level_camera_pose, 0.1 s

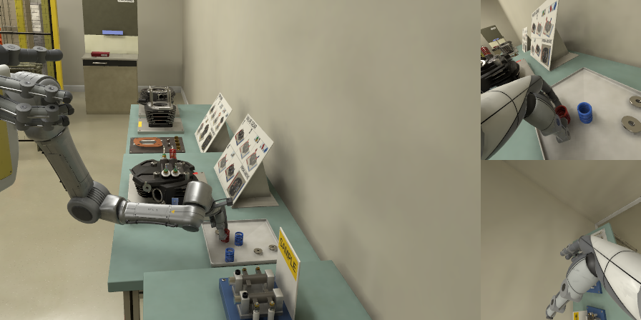R -237 117 611, 91 5 41, 36 40 -84, 104, tips 9 -10 133, 25 112 135, 7 113 135, -11 113 131. L -12 759 1348, 31 95 2, -5 3 -100, 12, tips 16 -31 122, 18 -70 123, 7 -47 74, -11 -44 66. Base. Camera 790, 2 35 94, 100 -5 0
R441529403591505541536540416104t500500500i500500500m500500500r500500500 L497690587531595502495503400012t500500500i500500500m500500500r500500500 B500500500

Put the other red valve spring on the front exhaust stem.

L497690587531595502495504400000t501495499i500504499m500500497r500499497
